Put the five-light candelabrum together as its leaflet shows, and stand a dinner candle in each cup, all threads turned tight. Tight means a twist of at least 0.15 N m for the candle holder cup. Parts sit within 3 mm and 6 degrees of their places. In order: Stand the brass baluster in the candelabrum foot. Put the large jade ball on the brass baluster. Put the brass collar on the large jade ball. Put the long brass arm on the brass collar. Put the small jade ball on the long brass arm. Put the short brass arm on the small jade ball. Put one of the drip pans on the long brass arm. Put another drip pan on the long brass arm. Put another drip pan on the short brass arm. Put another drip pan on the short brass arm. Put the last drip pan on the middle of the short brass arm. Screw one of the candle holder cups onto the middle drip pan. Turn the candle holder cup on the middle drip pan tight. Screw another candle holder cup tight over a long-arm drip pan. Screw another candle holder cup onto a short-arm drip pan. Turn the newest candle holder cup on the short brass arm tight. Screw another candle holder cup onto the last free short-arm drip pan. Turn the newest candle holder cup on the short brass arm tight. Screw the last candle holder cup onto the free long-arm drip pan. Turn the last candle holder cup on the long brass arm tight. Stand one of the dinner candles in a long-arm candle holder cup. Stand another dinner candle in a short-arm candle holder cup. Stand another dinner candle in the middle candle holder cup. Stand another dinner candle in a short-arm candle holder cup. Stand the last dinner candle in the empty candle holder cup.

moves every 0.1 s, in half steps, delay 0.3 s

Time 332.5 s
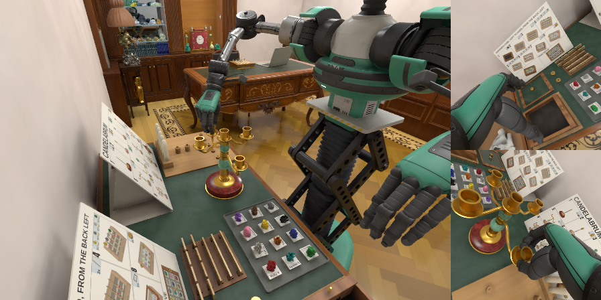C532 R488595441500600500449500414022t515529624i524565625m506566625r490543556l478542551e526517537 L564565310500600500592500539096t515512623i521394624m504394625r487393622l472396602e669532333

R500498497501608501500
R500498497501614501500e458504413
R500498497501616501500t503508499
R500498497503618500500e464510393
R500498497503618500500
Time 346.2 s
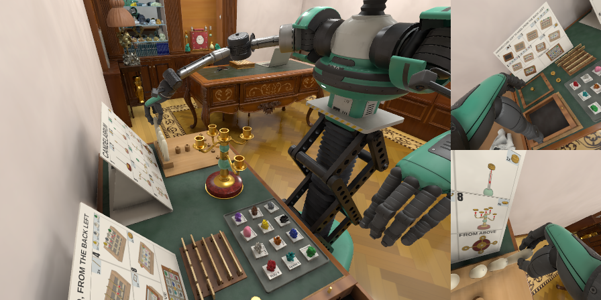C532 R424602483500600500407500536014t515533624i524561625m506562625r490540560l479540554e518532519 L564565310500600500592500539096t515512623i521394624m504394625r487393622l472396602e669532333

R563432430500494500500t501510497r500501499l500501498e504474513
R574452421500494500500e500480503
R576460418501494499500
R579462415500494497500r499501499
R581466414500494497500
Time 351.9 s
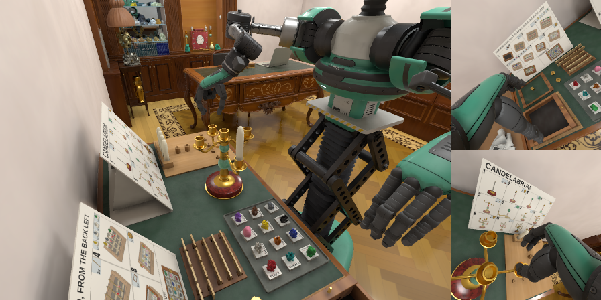C532 R485572428499600501401499513034t515522624i524571625m506572625r490540565l479539559e515516512 L564565310500600500592500539096t515512623i521394624m504394625r487393622l472396602e669532333

R422542569499502499500
R418540565
R418546562
R417546561500500500500
R416548557
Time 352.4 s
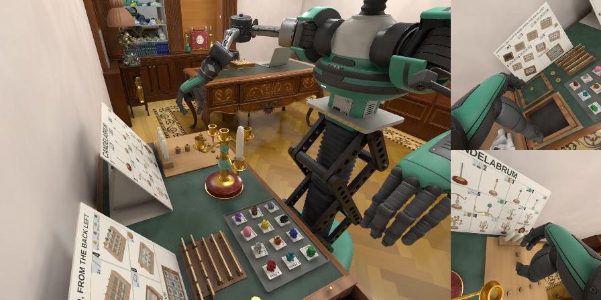C532 R465581447499600501401499514034t515522624i524571626m506572625r490541566l479539559e519520524 L564565310500600500592500539096t515512623i521394624m504394625r487393622l472396602e669532333

R414548555e497514494
R416550551500502500500
R416548548
R419546542
R436536534
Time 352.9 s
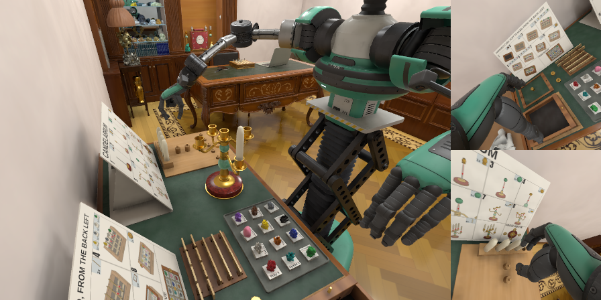C532 R444594463500600501401500514034t515522624i524571625m506572625r490541566l479539559e519525525 L564565310500600500592500539096t515512623i521394624m504394625r487393622l472396602e669532333

R456524523
R479512510
hold
R500500497500500500500
hold
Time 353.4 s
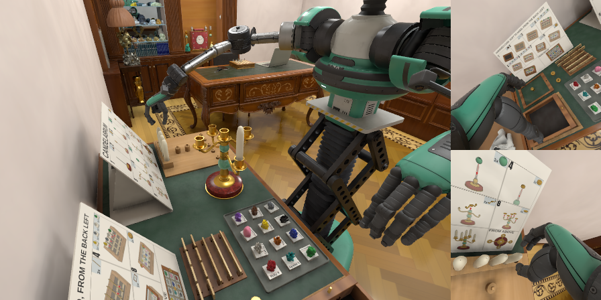C532 R428603473500600501401500515034t515522624i524571626m506572625r490541566l479539559e517530518 L564565310500600500592500539096t515512623i521394624m504394625r487393622l472396602e669532333

hold
hold
hold
R501516504
R501532510
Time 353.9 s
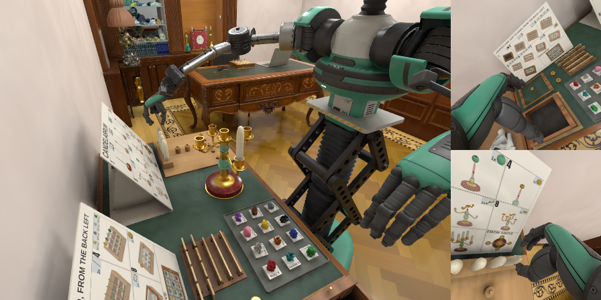C532 R427603472500600501401500515034t515522624i524571625m506572625r490541566l479539559e517530518 L564565310500600500592500539096t515512623i521394624m504394625r487393622l472396602e669532333

R501544510
R500544503
R500540500e497512486
R500532500
R500516500
hold
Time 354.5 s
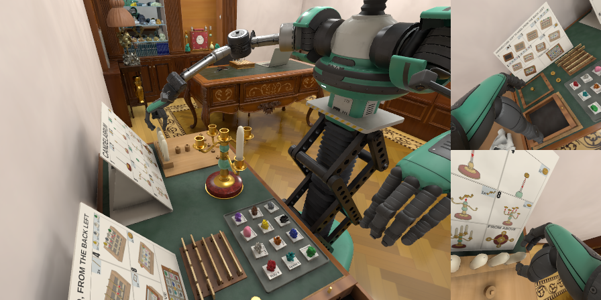C532 R427612474500600501401500515034t515522624i524571626m506572625r490541566l479539559e517534516 L564565310500600500592500539096t515512623i521394624m504394625r487393622l472396602e669532333

hold
hold
Rt500505500i500494500m500494500
Rt500510500i500488500m500488500
Rt500511500i500487500m500488500
Rt500510501i499494500m500494500
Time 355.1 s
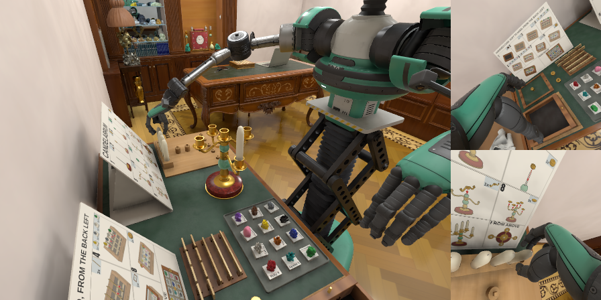C532 R428615474500600501401500515034t515522624i524571626m506571625r490541566l479539559e517535515 L564565310500600500592500539096t515512623i521394624m504394625r487393622l472396602e669532333

Rt500499500m500499499
Rt501503498i499497499m500497498r500500499l500500499
Rt501508496i499494498m500494497r500500497l500500498
Rt501512496i499494498l501500497
R500486500t501511497r500500497
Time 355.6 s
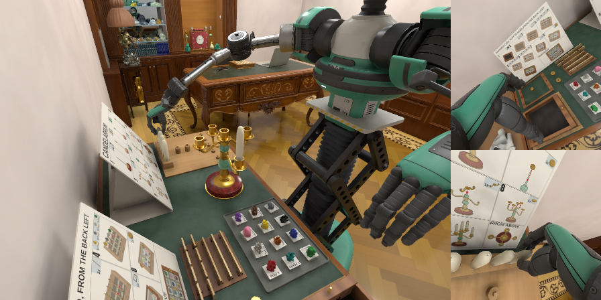C532 R428615474500600501401500515016t515530625i524561626m506562626r490541566l479539559e517535515 L564565310500600500592500539096t515512623i521394624m504394625r487393622l472396602e669532333

R500462500t501511497i499494498m499494498r500500497l501501497
R511440495
R531432484r500500497l500500498
R554432473l500500498
R571434464r500501497l500500498e512464538
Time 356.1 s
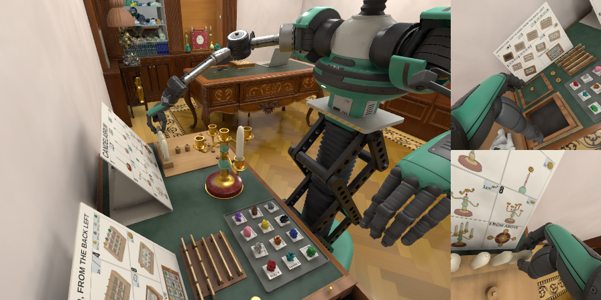C532 R427611474500600501401500515014t515531624i524559625m506560625r490541561l479540555e517532518 L564565310500600500592500539096t515512623i521394624m504394625r487393622l472396602e669532333

R581436458e512466533
R581438452m500495498r500501498l500501498e508472520
R577440445500498497500e504478510
R573440438e497478494
R566442430501498499500t500512497r499501499l500501499e490478479
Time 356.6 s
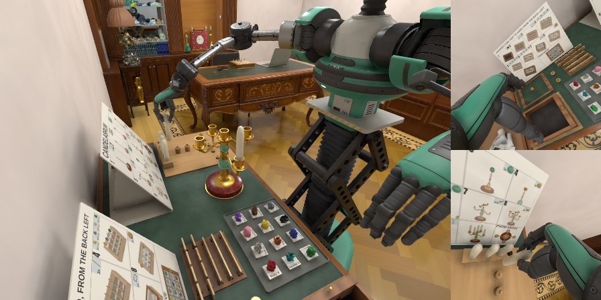C532 R443594465500600501401499515014t515531624i524559625m506560625r490541558l479540553e520524527 L564565310500600500592500539096t515512623i521394624m504394625r487393622l472396602e669532333

R558438422e486472466
R554444417
R550442413500498497500
R545444412
R543446412
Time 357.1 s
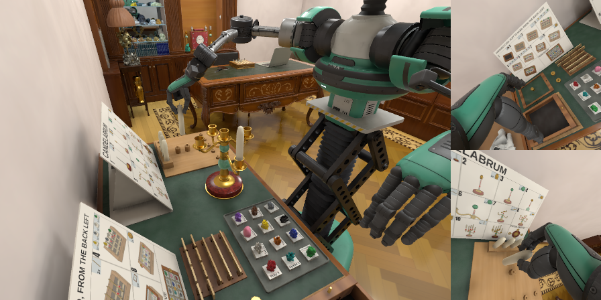C532 R460579448500600501401500514013t514531624i524559625m506560625r490542556l478542551e518518521 L564565310500600500592500539096t515512623i521394624m504394625r487393622l472396602e669532333

R541446410e487470423
R538446410
R538448410500498500500
R537450412
R531456423
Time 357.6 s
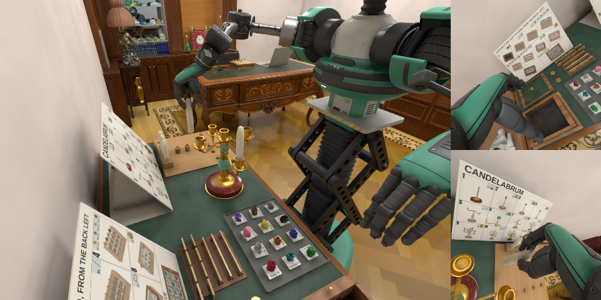C532 R471565426501600501401501513013t514531624i524559625m506560625r490542556l478542551e514512503 L564565310500600500592500539096t515512623i521394624m504394625r487393622l472396602e669532333

R524466444
R515480466500500500500
R506490486
hold
hold
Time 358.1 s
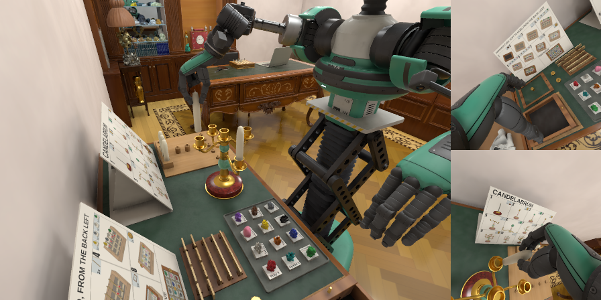C532 R479554407501600501401501512013t514531624i524559625m506560625r490542556l478542551e515509487 L564565310500600500592500539096t515512623i521394624m504394625r487393622l472396602e669532333

hold
R500516500500500503500
R500530500501500504500e500502500
R500532500e499506496
R500524500
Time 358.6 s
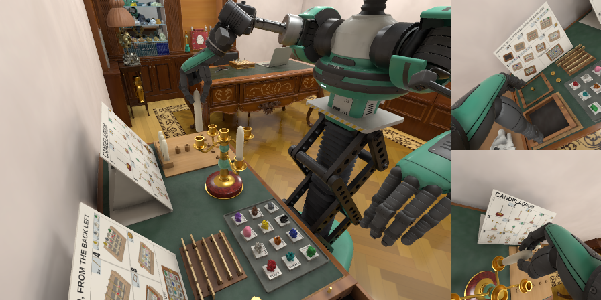C532 R479554406501600501401501512013t514531624i524559625m506560625r490542556l478542551e515509487 L564565310500600500592500539096t515512623i521394624m504394625r487393622l472396602e669532333

R501522501
R501524501
R500526500
R500528500
R500520500
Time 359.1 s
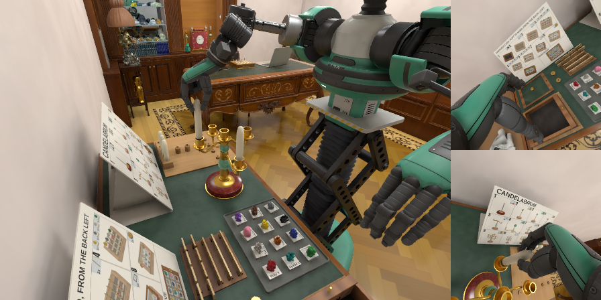C532 R479561406499600502401499512013t514531624i524559625m506560625r490542556l478542551e515511487 L564565310500600500592500539096t515512623i521394624m504394625r487393622l472396602e669532333

hold
hold
hold
Rt500506498i500497499m500497499
Rt500501500i500499500m500499500
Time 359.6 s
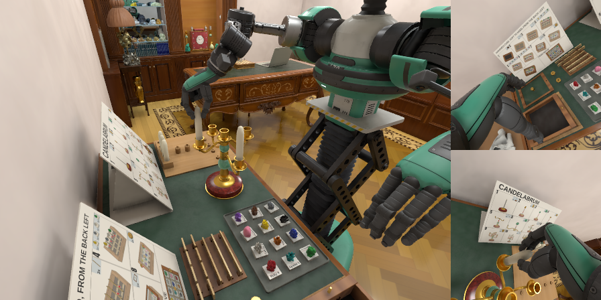C532 R479566406499600502401499512013t514531624i524559625m506560625r490542556l478542551e514513487 L564565310500600500592500539096t515512623i521394624m504394625r487393622l472396602e669532333

R500496500t500499500i500501500m500501500
R500490500t500499500i500502500m500502500
R500468503t500498500i500503500m500503500
R496452510t500498500i500503500m500503500
R485472539t500492500i500510500m500509500r500500503l500499503e501486538
R469512572t501494500r500499504e496500568
R459542593m500506500r501497504l501498506e497516586
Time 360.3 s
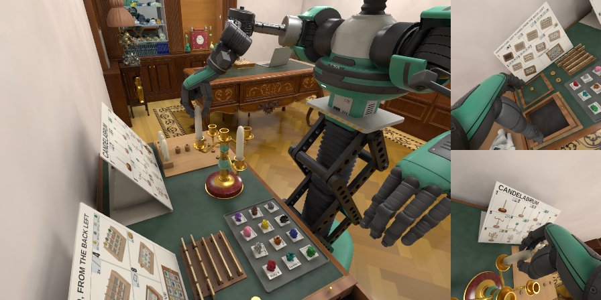C532 R479562406499600502401499512019t514528624i524562626m506563626r490542556l478542551e515511487 L564565310500600500592500539096t515512623i521394624m504394625r487393622l472396602e669532333

R453552598499502499500r500499505l500499504e501522588
R450558595r500500504l500500503
R446558591r500501503l500500502
R443560585r500500502
R436558581500502500500r500500502l501500501
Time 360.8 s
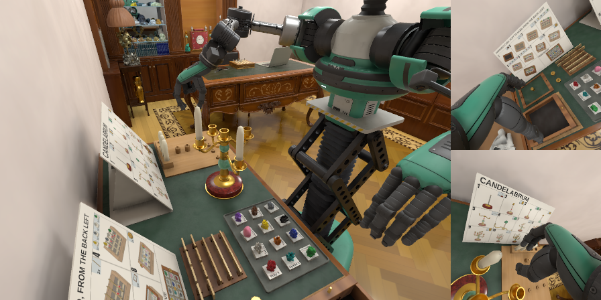C532 R470568425500600501401500513034t515522624i524571626m506571626r490540562l478540557e514514507 L564565310500600500592500539096t515512623i521394624m504394625r487393622l472396602e669532333

R429558577l501500501e511518540
R425560575r500500501
R420558569497502500500
R418558565
R414558561
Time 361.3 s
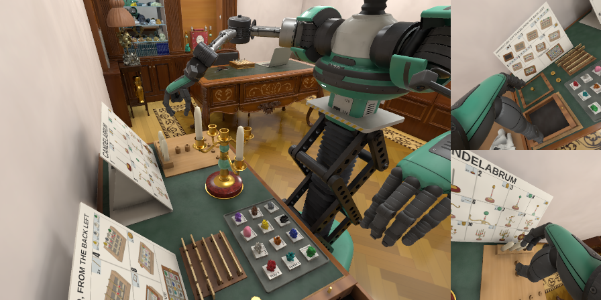C532 R454583446500600501401500514034t515522624i524571626m506572626r490541566l479540559e517521519 L564565310500600500592500539096t515512623i521394624m504394625r487393622l472396602e669532333

R418558554
R443556536
R471550516e495518480
R490532504
hold
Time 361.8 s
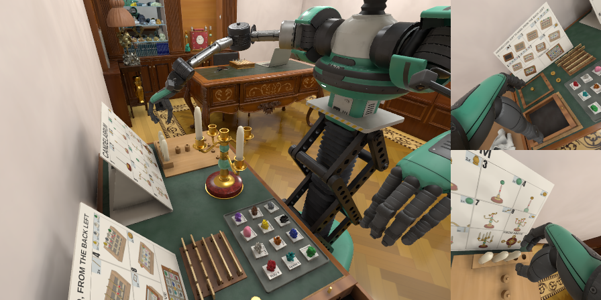C532 R434598462501600501401501515034t515522624i524571626m506572626r490541566l479539559e517528517 L564565310500600500592500539096t515512623i521394624m504394625r487393622l472396602e669532333

hold
hold
hold
R501516504
R501534507
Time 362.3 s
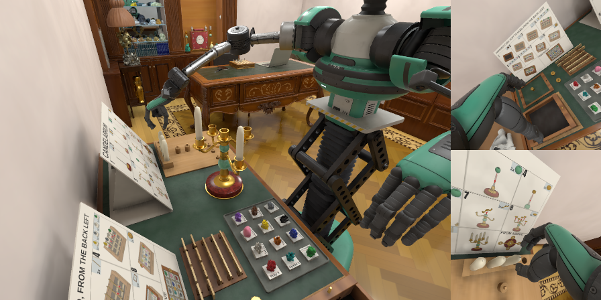C532 R431603463500600500401500515034t515522624i524571626m506572626r490541566l479539559e516530515 L564565310500600500592500539096t515512623i521394624m504394625r487393622l472396602e669532333

R503546506
R500544503
R500540500
R501532499
R501518499
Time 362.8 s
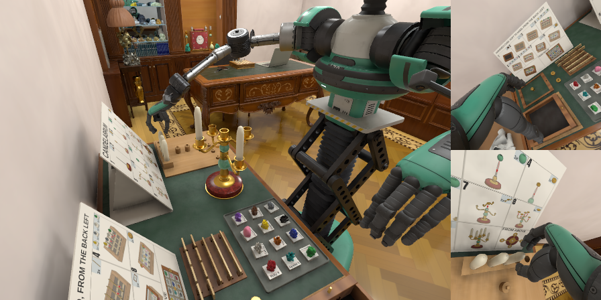C532 R432611465500600500401500515034t515522624i524571626m506572626r490541566l479539559e516533514 L564565310500600500592500539096t515512623i521394624m504394625r487393622l472396602e669532333

hold
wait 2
Rt500505500i500493500m500494500
Rt500511500i500488500m500488500
Rt500511500i500487500m500487500
Rt500510500i499493499m500494499
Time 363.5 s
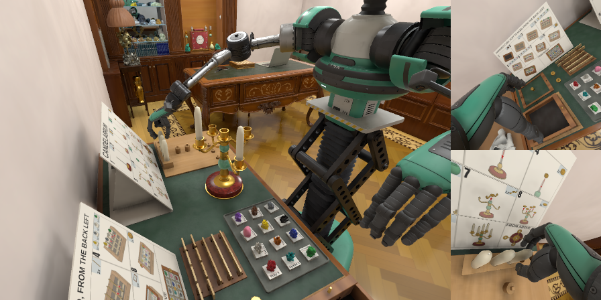C532 R432616464500600500401500515034t515522624i524571626m506571626r490541566l479539559e516535513 L564565310500600500592500539096t515512623i521394624m504394625r487393622l472396602e669532333

Rt500499500i499498499
Rt501504498i499497499m500497498r500500499
Rt501509497i499495499m500494498r500500497l500500498
Rt501512496i499494498m500494498
R500486500r500500497l501500497
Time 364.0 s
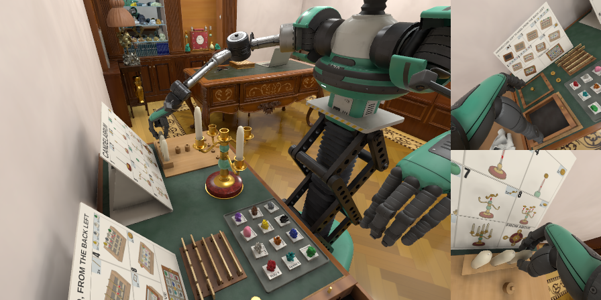C532 R432615464500600500401500515016t515530625i524560626m506561626r490541566l479539559e516535513 L564565310500600500592500539096t515512623i521394624m504394625r487393622l472396602e669532333

R500460500t501512497i499493498m500494498r500500497
R509432497l501501498e500464523
R527414491r500500497l500500498
R553414480501498499500
R573424472i499494498r500501497l500500498
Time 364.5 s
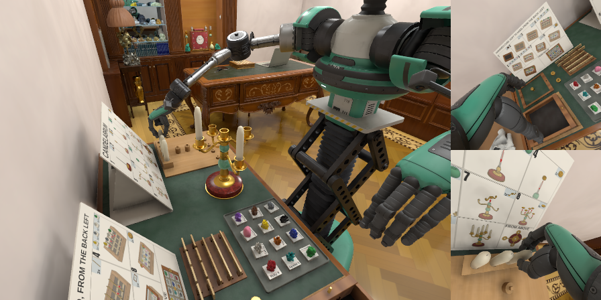C532 R432611464500600500401500515014t515531624i524559626m507560626r490540561l479540556e516532515 L564565310500600500592500539096t515512623i521394624m504394625r487393622l472396602e669532333

R585438465500496497500
R588444462499496499500
R588444459500496500500r500501498l500501498e507474516
R586442456501496499500e503474506
R584442452e499474496
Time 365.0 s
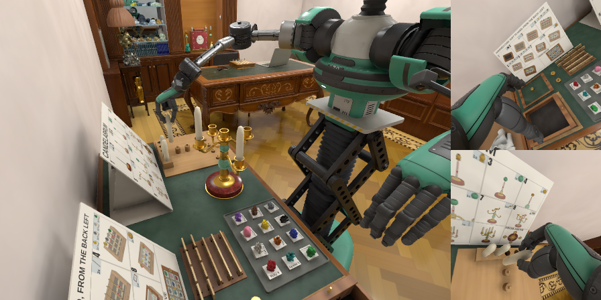C532 R447592458500600501401500513013t515531624i524559626m507560626r490541558l479540553e519524525 L564565310500600500592500539096t515512623i521394624m504394625r487393622l472396602e669532333

R582444449500496497500r499501499l500501499e497476491
R577442445
R576444441501494499500
R573446435501494499500
R569442433
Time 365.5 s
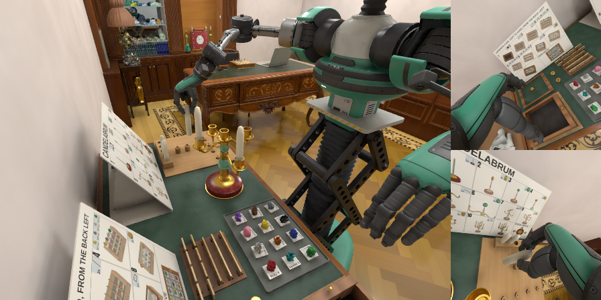C532 R468577446500600501400500510013t515531624i524559626m507560626r490542556l478542551e519517524 L564565310500600500592500539096t515512623i521394624m504394625r487393622l472396602e669531333

R566442430499496499500e487470443 Le500502500
R565444429e490464438
R562444429501496499500
R559446429
R549452439500498500500
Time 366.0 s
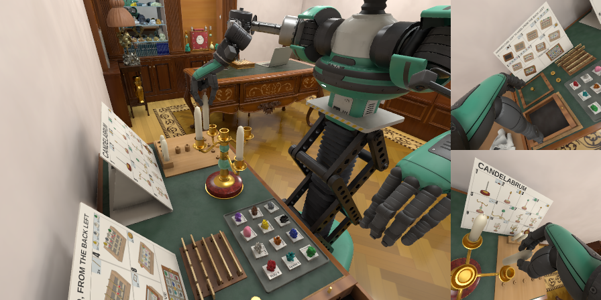C532 R486563429500600501400500506013t515531624i524559626m507560626r490543556l478542551e516511512 L564565310500600500592500539096t515512623i521394624m504394625r487393622l472396602e669532333

R538466455500498500500
R522480474
R509490489
hold
hold
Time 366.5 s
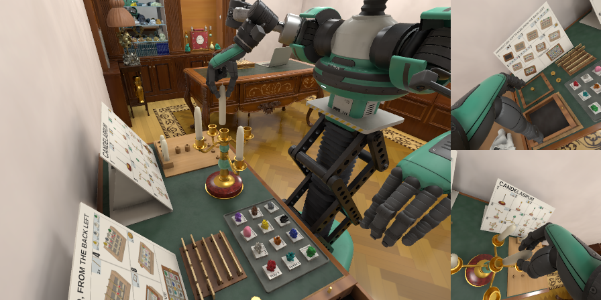C532 R499552414501600501400500504013t515531624i524559626m507560626r490543556l478542551e515506497 L564565310500600500592500539096t515512623i521394624m504394625r487393622l472396602e669532333

hold
R499514501
R497530503
R497532503501500501500
R499526501
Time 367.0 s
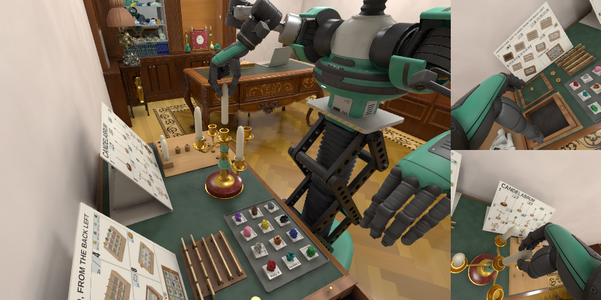C532 R499551413501600501400501504013t515531624i524559626m507560626r490543556l478542551e515506497 L564565310500600500592500539096t515512623i521394624m504394625r487393622l472396602e669532333

R500522500
R500522500
R500526500e499506501
R501530501e499506501
R501522501
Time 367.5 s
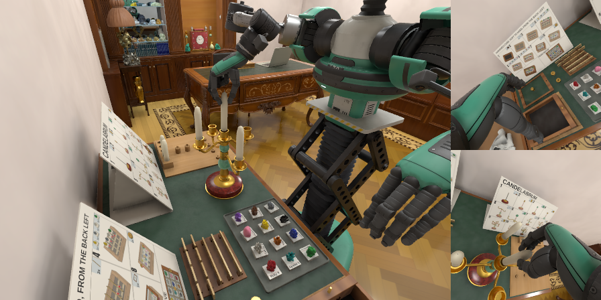C532 R499559414500600502400500504013t515531624i524559626m507560626r490543556l478542551e514509497 L564565310500600500592500539096t515512623i521394624m504394625r487393622l472396602e669532333

hold
hold
R500500500t500509498i499496499m499495498
Rt500503499i500499499m500498499
R499496499t500499500i500501500m500501500
R500490500t500499500i500501500
